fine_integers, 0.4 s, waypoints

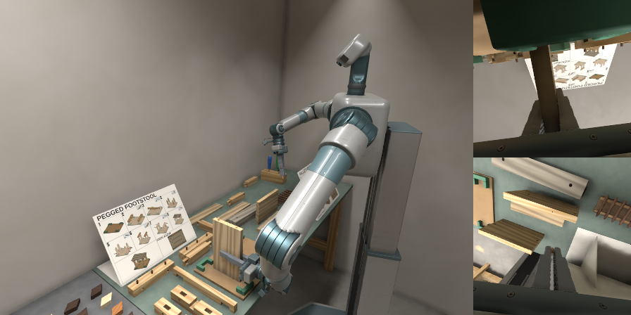R 344 -333 257, -22 28 -94, -23 -95 -23, 6. L 496 259 115, 94 -35 1, 35 94 0, 18. Base. Camera 192 1148 823, 27 -91 -31, -96 -28 1
34431,-33302,25742,-28461,2974,3612,615,49614,25948,11522,2763,15383,-2795,1783,0,0,0

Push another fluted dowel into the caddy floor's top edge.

36244,-17727,27877,-27458,3514,4010,0,49645,25953,11461,2780,15455,-2797,19,-1,3,-2
